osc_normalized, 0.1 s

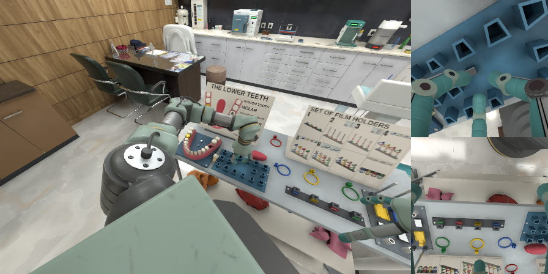R 436 -120 256, 0 0 -100, 0 100 0, 142, tips 0 -82 147, 71 41 147, -71 41 147. L 451 300 43, 0 -1 -100, 49 -87 0, 26, tips 0 21 146, 18 -10 147, -18 -11 147. Base. Head 54 46. Camera 73 67 646, 40 57 -72, 81 -58 0

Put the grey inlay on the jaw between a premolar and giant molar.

[0.000, 0.000, 0.000, 0.000, 0.000, 0.000, -1.00, 0.000, 0.000, 0.000, 0.000, 0.000, 0.000, 0.000, 0.000, 0.000, -0.006, 0.014, -0.044, -0.001, 0.000, 0.106, 0.63, 0.000, 0.000, 0.000, 0.000, 0.000, 0.000, 0.000, 0.000, 0.000, 0.000, 0.000, 0.000, 0.000, 0.000]
